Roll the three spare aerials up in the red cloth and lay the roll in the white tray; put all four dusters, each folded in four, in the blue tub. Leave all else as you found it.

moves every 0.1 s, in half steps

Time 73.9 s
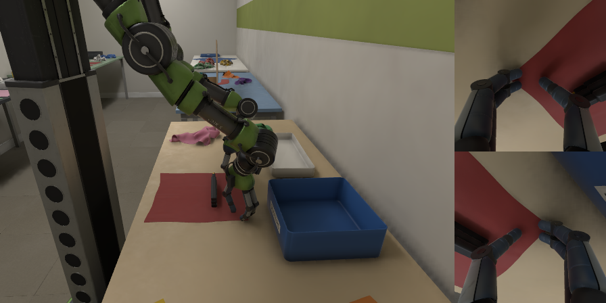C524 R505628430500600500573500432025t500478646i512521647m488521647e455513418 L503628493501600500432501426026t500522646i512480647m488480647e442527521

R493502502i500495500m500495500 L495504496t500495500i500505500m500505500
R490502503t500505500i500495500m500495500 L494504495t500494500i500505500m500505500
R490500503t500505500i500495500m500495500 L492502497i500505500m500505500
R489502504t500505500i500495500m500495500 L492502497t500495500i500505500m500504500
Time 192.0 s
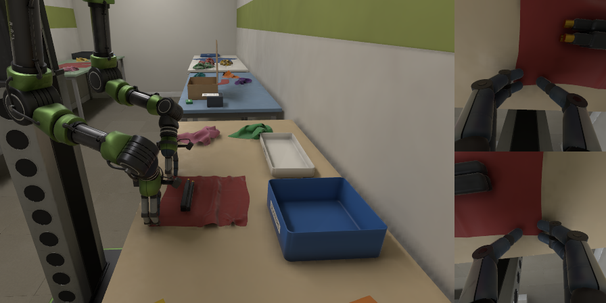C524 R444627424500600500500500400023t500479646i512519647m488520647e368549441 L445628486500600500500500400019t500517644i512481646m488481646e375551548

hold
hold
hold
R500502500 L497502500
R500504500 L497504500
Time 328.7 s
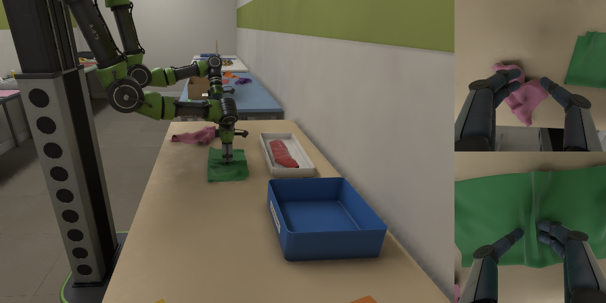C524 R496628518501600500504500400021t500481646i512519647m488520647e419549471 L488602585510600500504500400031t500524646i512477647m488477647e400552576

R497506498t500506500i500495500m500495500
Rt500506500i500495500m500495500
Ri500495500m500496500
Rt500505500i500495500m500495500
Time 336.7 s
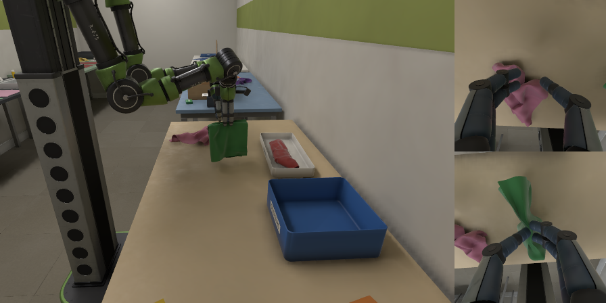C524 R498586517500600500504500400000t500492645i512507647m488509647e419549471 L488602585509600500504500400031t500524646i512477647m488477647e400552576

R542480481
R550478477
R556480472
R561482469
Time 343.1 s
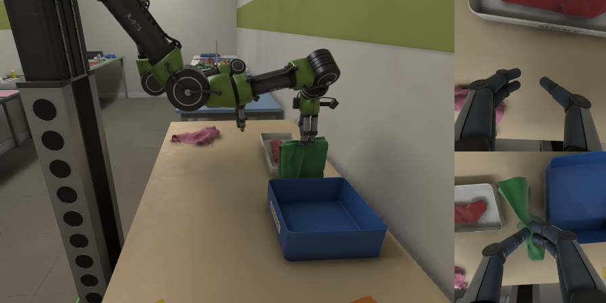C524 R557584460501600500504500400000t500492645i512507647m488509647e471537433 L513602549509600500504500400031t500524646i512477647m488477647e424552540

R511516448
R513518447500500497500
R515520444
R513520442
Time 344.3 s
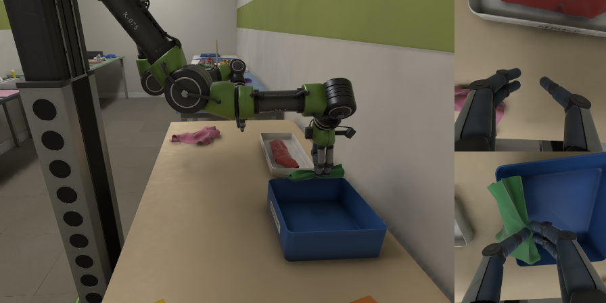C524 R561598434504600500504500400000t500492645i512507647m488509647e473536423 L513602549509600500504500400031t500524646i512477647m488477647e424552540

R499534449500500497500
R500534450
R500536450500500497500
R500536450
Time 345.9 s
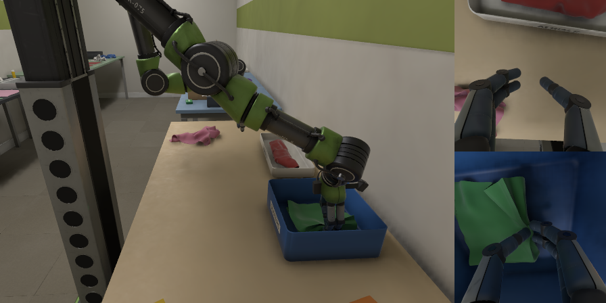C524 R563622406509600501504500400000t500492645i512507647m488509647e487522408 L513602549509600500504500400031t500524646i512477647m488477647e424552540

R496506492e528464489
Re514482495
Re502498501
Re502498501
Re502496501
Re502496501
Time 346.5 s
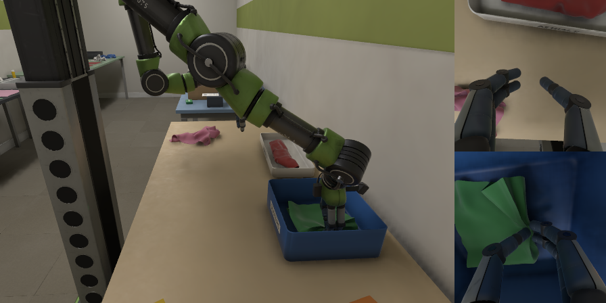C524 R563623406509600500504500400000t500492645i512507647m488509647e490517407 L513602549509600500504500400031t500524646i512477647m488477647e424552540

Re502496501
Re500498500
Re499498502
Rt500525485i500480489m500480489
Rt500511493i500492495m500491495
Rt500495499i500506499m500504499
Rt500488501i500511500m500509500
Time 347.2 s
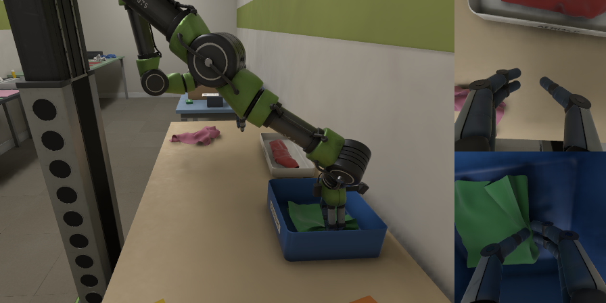C524 R563623406509600500504500400002t500491644i512509646m488511646e490517407 L513602549509600500504500400031t500524646i512477647m488477647e424552540

Rt500487501i500512500m500510500
Rt500491501i500508501m500507500
Rt500497500i500503500
hold
Rt500501500m500499500
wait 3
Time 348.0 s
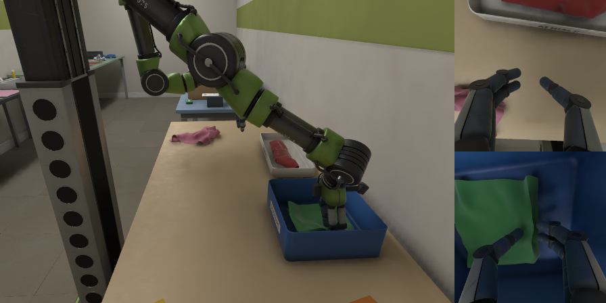C524 R563623406509600500504500400020t500481645i512518646m488518646e490517407 L513602549509600500504500400031t500524646i512477647m488477647e424552540

R497488500t500498500i500502500m500502500
R496474502
R493458502500500497500
R491442506
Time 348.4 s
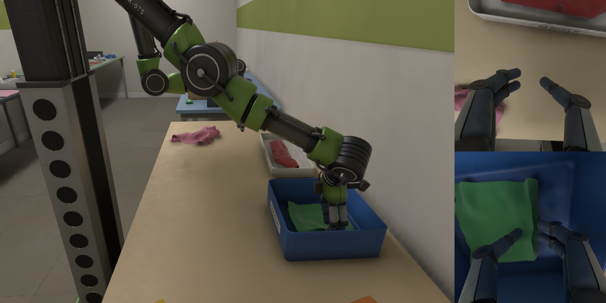C524 R563620406509600500504500400023t500479645i512520646m488519646e484524409 L513602549509600500504500400031t500524646i512477647m488477647e424552540

R490426503501500496500
R490412500501502496500
R488400489499504494500
R482396477500506493500
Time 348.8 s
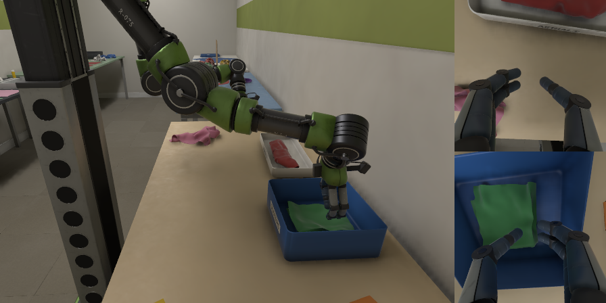C524 R562607405511599500503500400024t500479645i512520646m488520646e474533411 L513602549509600500504500400031t500524646i512477647m488477647e424552540

R475406456500510493500
R468420436502514494500
R463438420502518494500
R460448407500520493500
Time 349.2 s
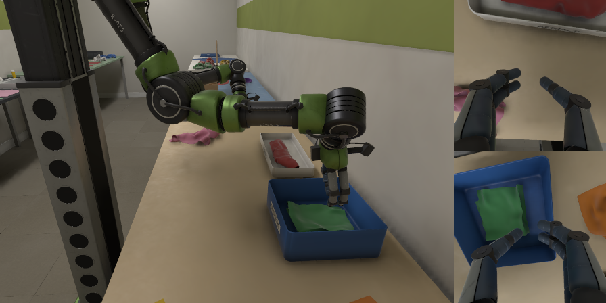C524 R557593397515599500496501400024t500479645i512520646m488520646e467538409 L513602549509600500504500400031t500524646i512477647m488477647e424552540

R458456403500520493500
R457458400499520494500
R456460402499520494500
R455462403499522494500
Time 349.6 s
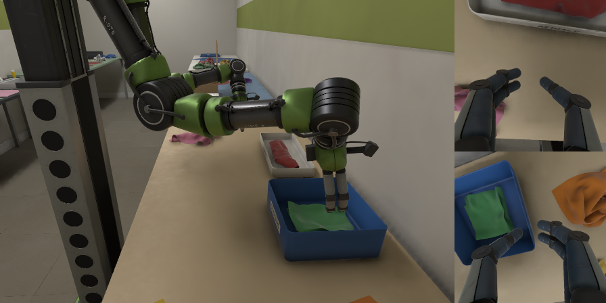C524 R551586380519598498485501401024t500479645i512520646m488520646e461540404 L513602549509600500504500400031t500524646i512477647m488477647e424552540

R451470403499522494500
R448478403498524496500
R449486409498522496500
R453492419495520496500
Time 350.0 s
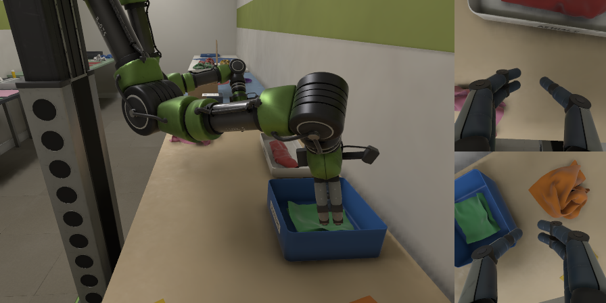C524 R543582364522598495472501404024t500479645i512520646m488520646e457541400 L513602549509600500504500400031t500524646i512477647m488477647e424552541

R458494433497518498500
R464496445497514498500
R473496457497512498500
R480496467
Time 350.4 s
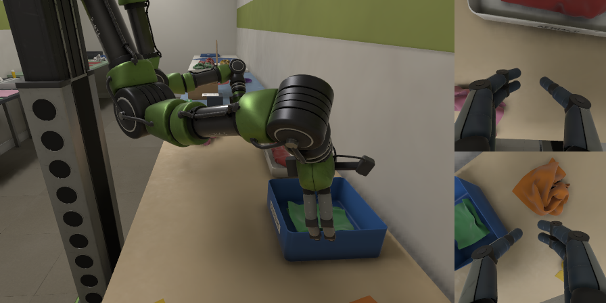C524 R537582354523597492464501407024t500479645i512520646m488520646e453541398 L513602549509600500504500400031t500524646i512477647m488477647e424552541

R487496480498506499500
hold
hold
hold
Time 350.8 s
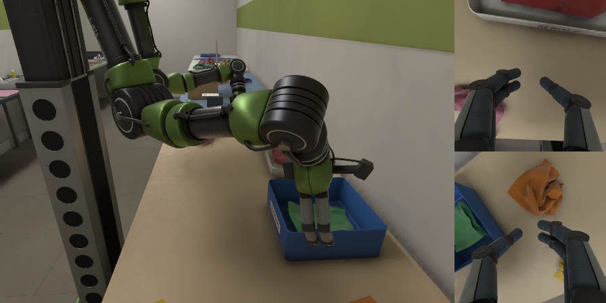C524 R536581351523597491461500408024t500479645i512520646m488520646e453541397 L513602549509600500504500400031t500524646i512477647m488477647e424552541

hold
hold
hold
R498496503
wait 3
R486502502502502501500
R473506502500506503500
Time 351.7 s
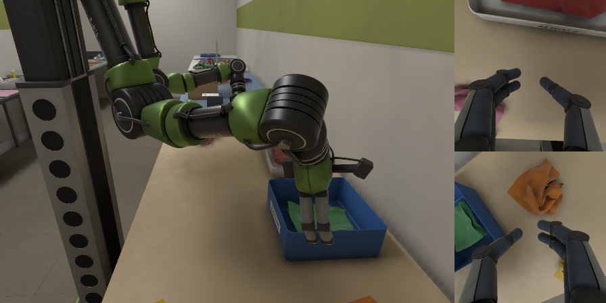C524 R535581352523597491461500408024t500479645i512520646m488520646e452542397 L513602549509600500504500400031t500524646i512477647m488477647e424552541

R456514502502510504500
R443518502504514505500
R426524505505520506500
R412530504505524506500
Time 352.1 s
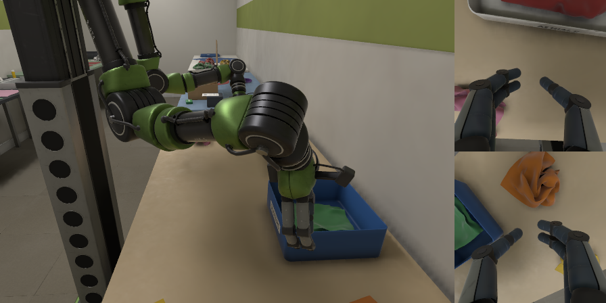C524 R527584352519598491455501411024t500479645i512520646m488520646e447544400 L513602549509600500504500400031t500524646i512477647m488477647e424552541

R398536503507528508500
R389538504507530508500
R385540503508532509500
R384540505508532509500
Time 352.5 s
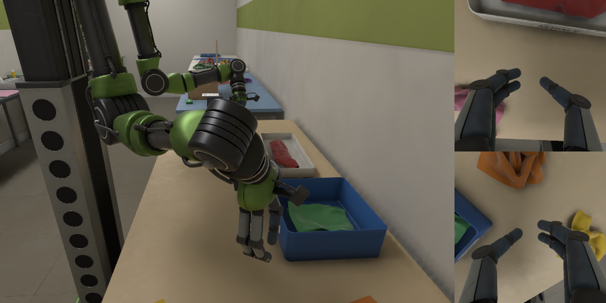C524 R510591352514599492441502420024t500479645i512520646m488520646e436549407 L513602549509600500504500400031t500524646i512477647m488477647e425552541

R382542504508532509500
R382542504508532509500
R383542502507530510500
R385544503507530510500
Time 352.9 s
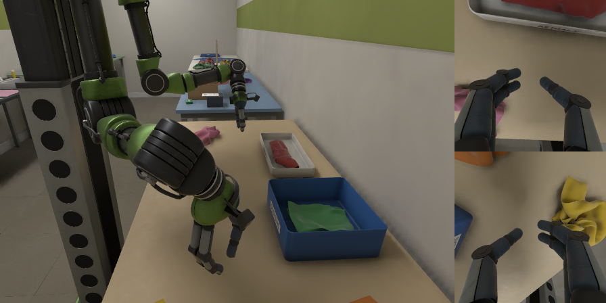C524 R491598353508600495427502432024t500479645i512520646m488520646e427552415 L513602549509600500504500400031t500524646i512477647m488477647e425552541

R388550503506528509500
R390556503505524506500
R399556501505520506500
R410552500504516505500
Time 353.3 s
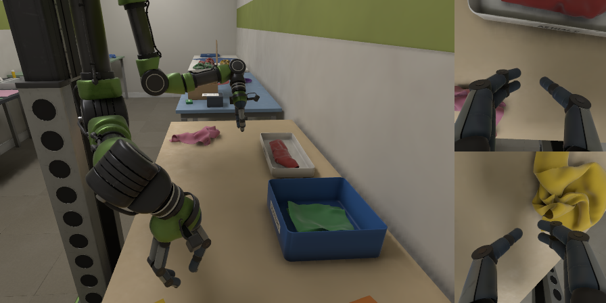C524 R473606353503600498418502443024t500479645i512520646m488520646e421553423 L513602549509600500504500400031t500524646i512477647m488477647e425552541

R426544499504514505500
R437538500502512504500
R452530501502510504500
R463522500
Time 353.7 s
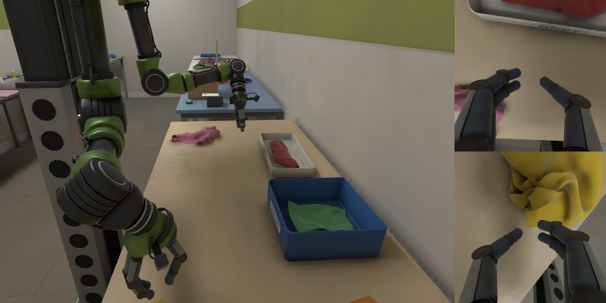C524 R462613353501600500414501449024t500479645i512520646m488520646e420553426 L513602549509600500504500400031t500524646i512477647m488477647e425552541

R477512500
hold
hold
R497500500
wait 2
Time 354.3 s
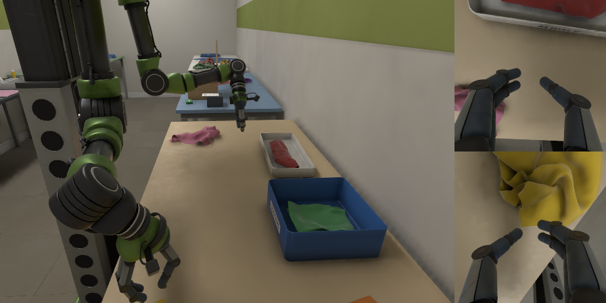C524 R459615353500600500413500450024t500479645i512520646m488520646e419553427 L513602549509600500504500400031t500524646i512477647m488477647e425552541

hold
hold
hold
R498500499
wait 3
R497506500
R496516499
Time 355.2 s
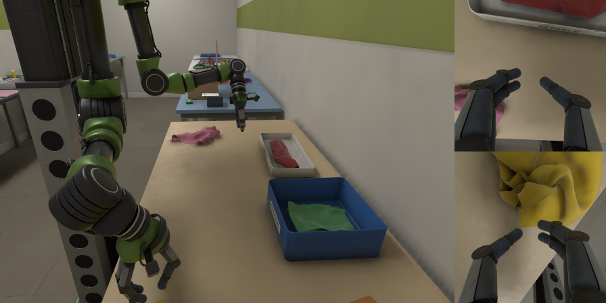C524 R459616352500600500413500450024t500479645i512520646m488520646e420553426 L513602549509600500504500400031t500524646i512477647m488477647e425552541

R494530498
R494540498
R494544498
R493544500
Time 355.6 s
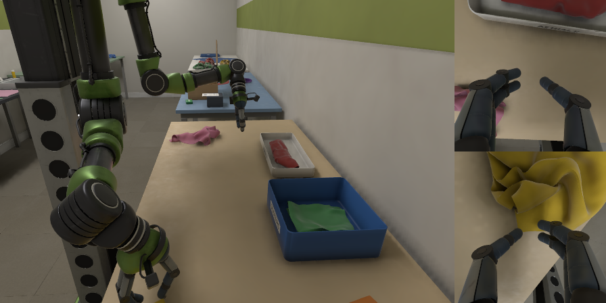C524 R458622352500600500413500450024t500479645i512520646m488520646e420553426 L513602549509600500504500400031t500524646i512477647m488477647e425552541

R494538498
R496530499
hold
hold
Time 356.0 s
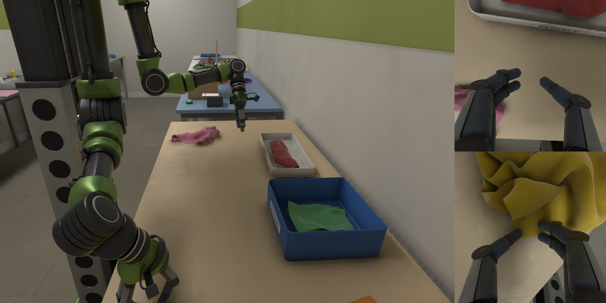C524 R458627352500600500413500450024t500479645i512520646m488520646e420553424 L513602549509600500504500400031t500524646i512477647m488477647e425552541

hold
R499500502
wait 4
R497500500
R497502500
R497504500
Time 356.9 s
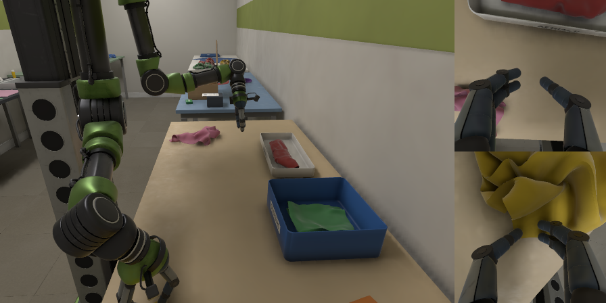C524 R458627352500600500413500450024t500479645i512520646m488520646e420553425 L513602549509600500504500400031t500524646i512477647m488477647e425552541

R500506500
R500506500
hold
R497504500
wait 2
Rt500503500i500496500m500497500
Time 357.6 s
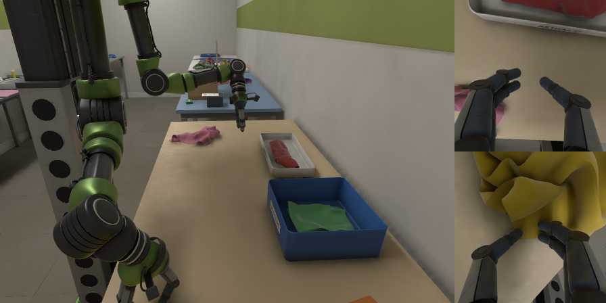C524 R458628352500600500413500450024t500479645i512520646m488519646e420553424 L513602549509600500504500400031t500524646i512477647m488477647e425552541

Rt500504500m500496500
R496504499i500496500
R494504498t500504500i500496500m500496500
R491504498t500504500i500496500
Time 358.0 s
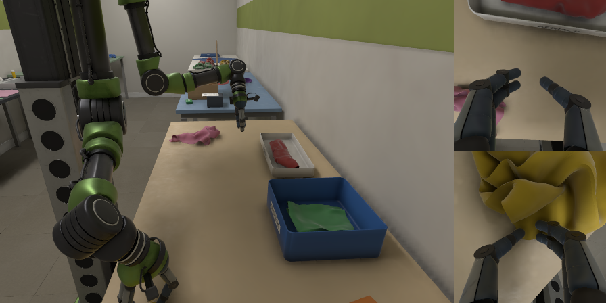C524 R458628352500600500413500450015t500483645i512516646m488516646e420553424 L513602549509600500504500400031t500524646i512477647m488477647e425552541

R491504498i500496501m500497501
R491504498t500503501i500496501m500497501
R491504498t500503501i500496501m500497501
R491504498t500504501i500495500m500496501
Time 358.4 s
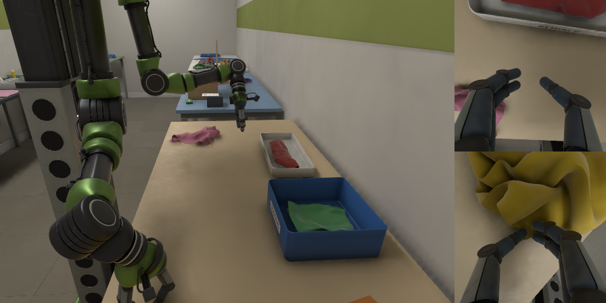C524 R457628351500600500413500450007t500487645i512511647m488511646e420553424 L513602549509600500504500400031t500524646i512477647m488477647e425552541

Rt500505500i500494500m500496500
R496504499t500505500i500494500m500495500
R497504500t500505500i500494500m500495500
Rt500501500i500494499m500495500
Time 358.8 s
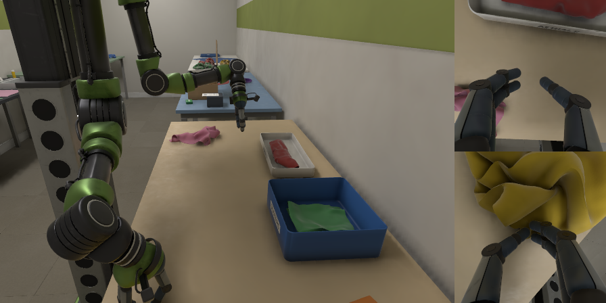C524 R456628351500600500413500450000t500491646i512507648m488507647e420553424 L513602549509600500504500400031t500524646i512477647m488477647e425552541

Ri500493499m500494499
Rt500502499i500497499m500496499
Rt500513494i500490495m500491495
Rt500523488i500483491m500484492
